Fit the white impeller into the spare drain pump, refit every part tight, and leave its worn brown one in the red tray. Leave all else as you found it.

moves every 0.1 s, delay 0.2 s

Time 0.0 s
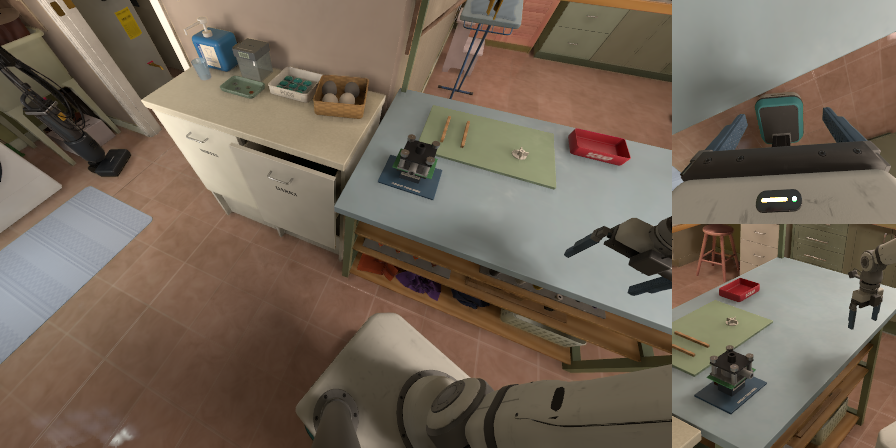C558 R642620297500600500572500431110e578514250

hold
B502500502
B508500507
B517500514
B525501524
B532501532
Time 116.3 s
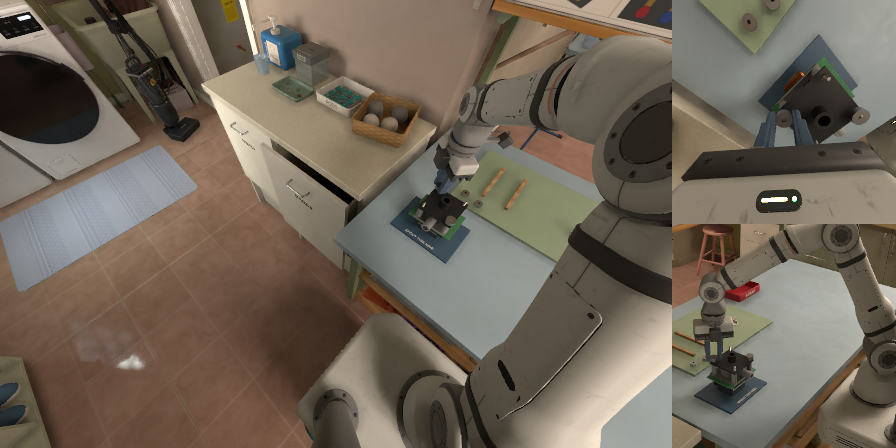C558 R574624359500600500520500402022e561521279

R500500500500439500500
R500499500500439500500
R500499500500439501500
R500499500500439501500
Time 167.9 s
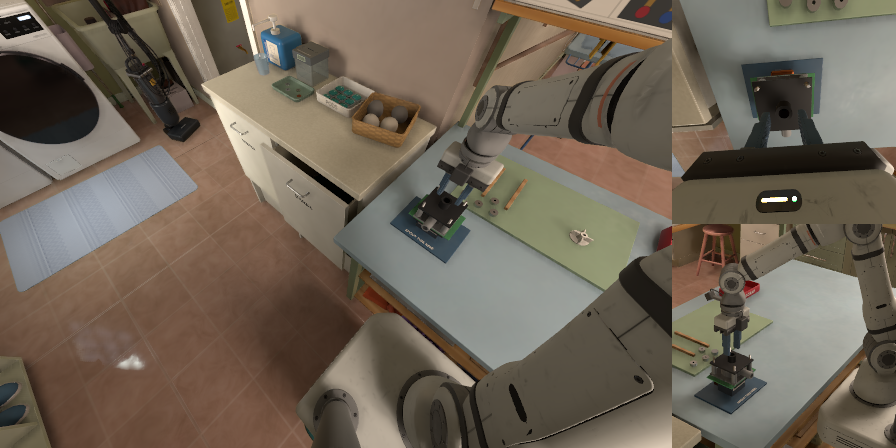C558 R574618346500600500573500431039e559515265

hold
hold
hold
R500509500
R500517499
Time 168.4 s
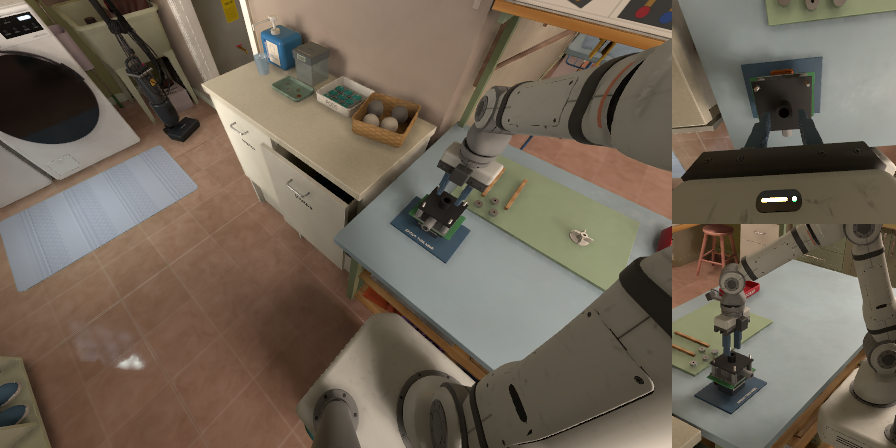C558 R574618345500600500572500431039e559515265

R500519500
R500514500500500500483
R499508500
R500503500
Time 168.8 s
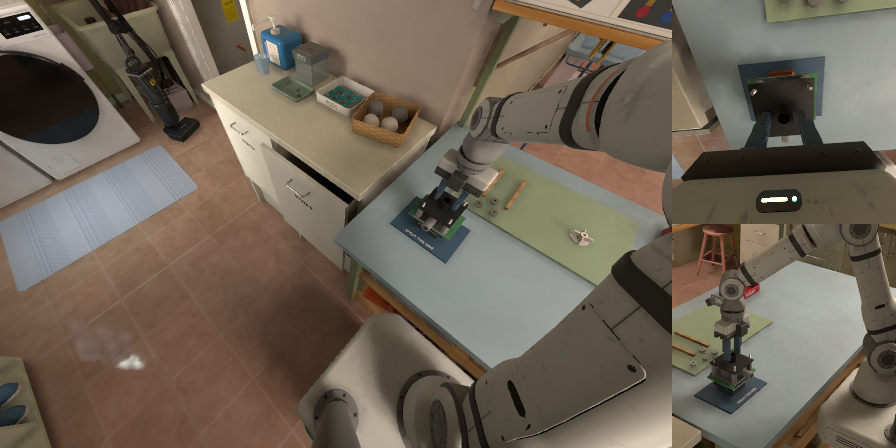C558 R574623345500600500572500431039e560516267

hold
R500500500
hold
hold
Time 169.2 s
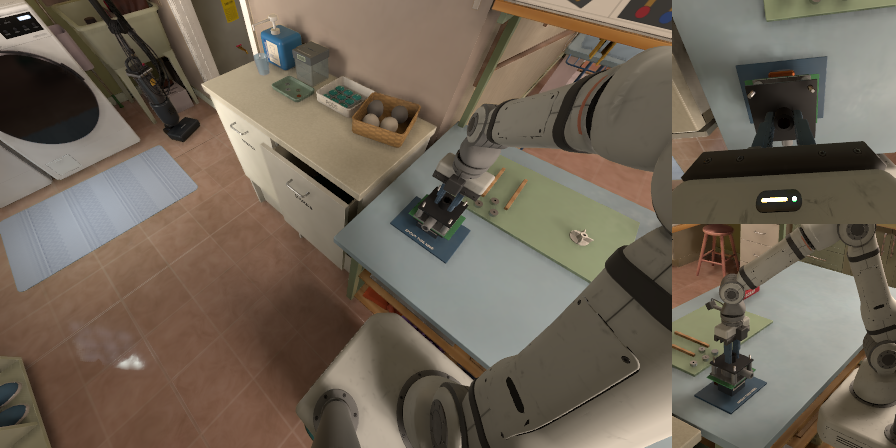C558 R574626345500600500572500431026e560517269

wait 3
R500493500
R500485500
R500481499
R501481499
R507480501
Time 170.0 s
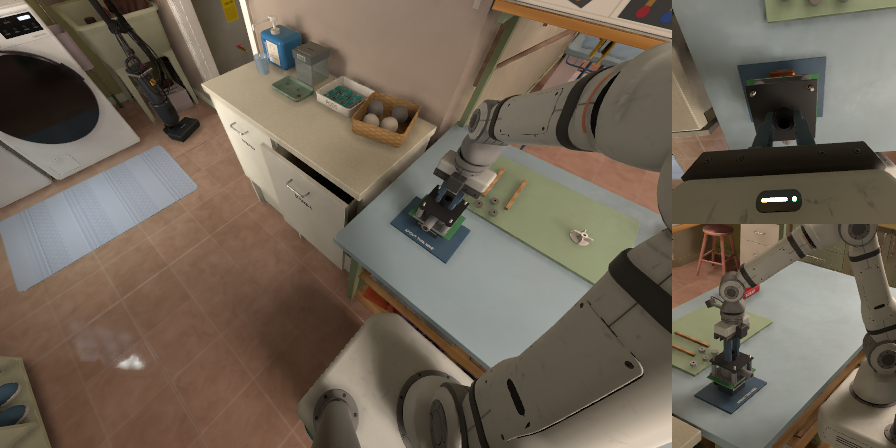C558 R574623345500600500572500431026e559516267

R516480502
R533487503
R547495505
R554504506
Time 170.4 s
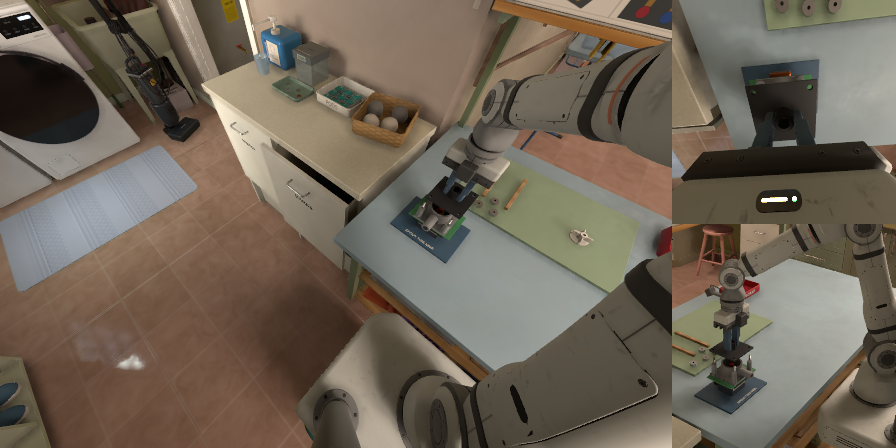C558 R577614346500600500572500431026e560515264

R555508506
R554512505
R554514505
R554516505
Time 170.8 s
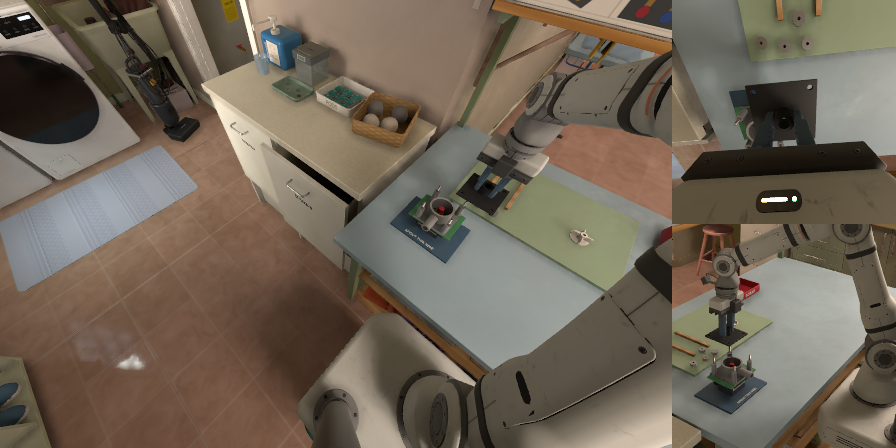C558 R598615348499600500572500431026e567518269

R553518505
R551520505
R550522506
R549525505
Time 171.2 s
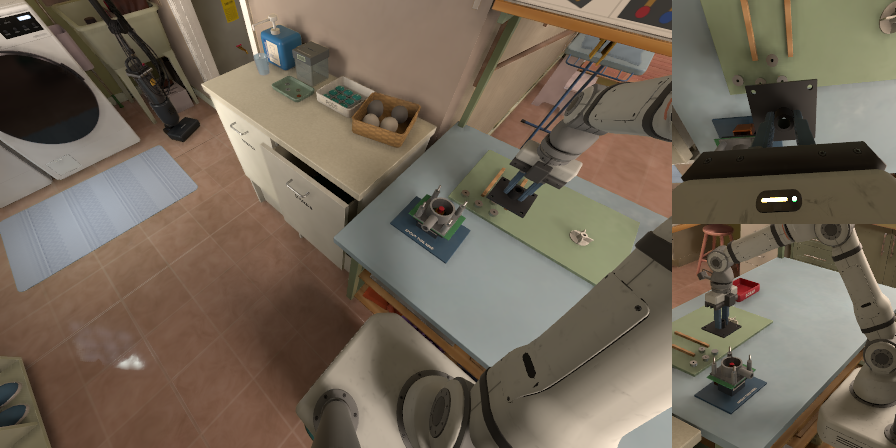C558 R621621350499600500572500431026e579524277

R548529505
R543532504
R537534504
R524533502
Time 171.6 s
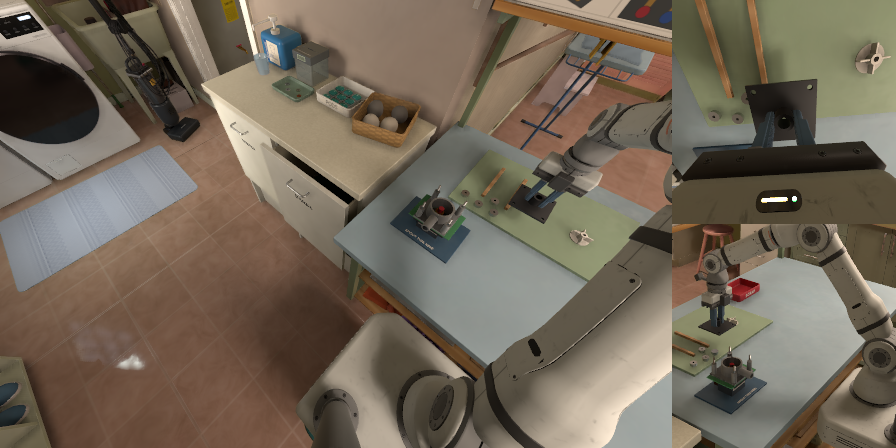C558 R639630352500600500572500431026e592533285

R513530501
R504521500
R501513500500501500500
R500506500
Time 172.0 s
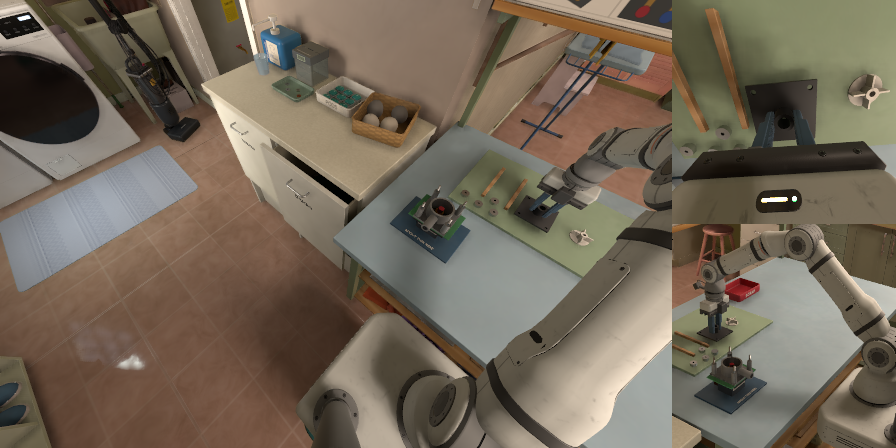C558 R653646353500600500572500431026e601543290

hold
hold
R499501500500500500513
hold
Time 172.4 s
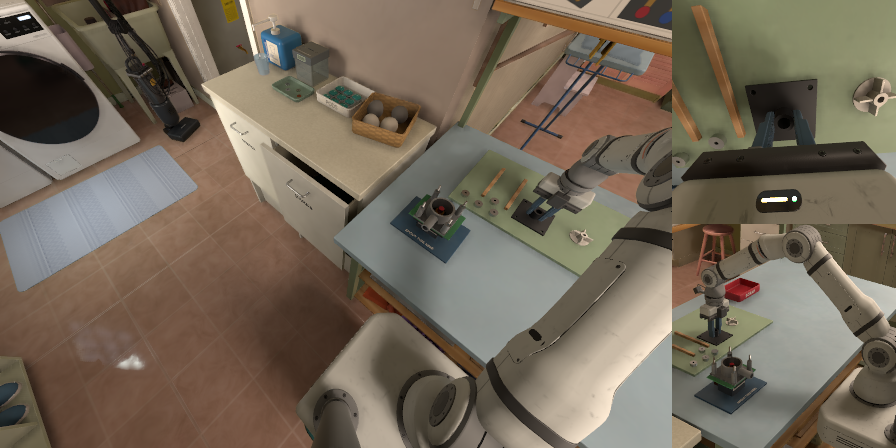C558 R653649353500600500572500430026e602545291

hold
hold
R500494500
R500483500
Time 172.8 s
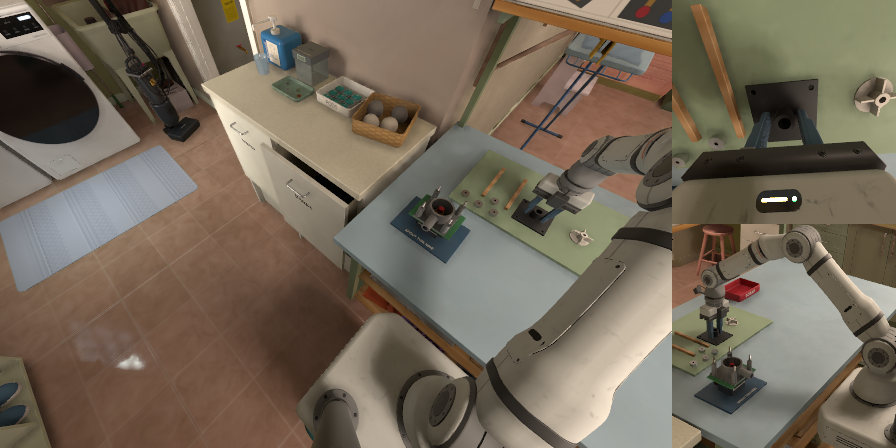C558 R653650353500600500572500430039e602545291

R496471499
R487463498
R475463498500500500539
R463467497
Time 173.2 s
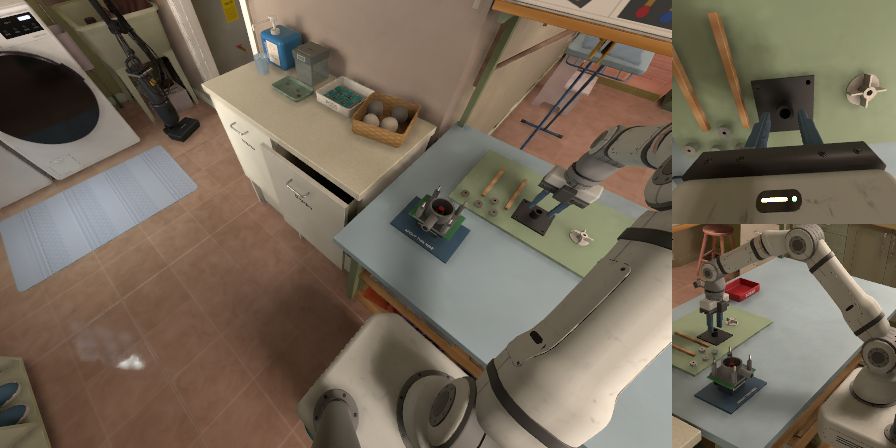C558 R652641353500600500572500430039e600542290

R455472496
R451476495
R450480494
R449484494
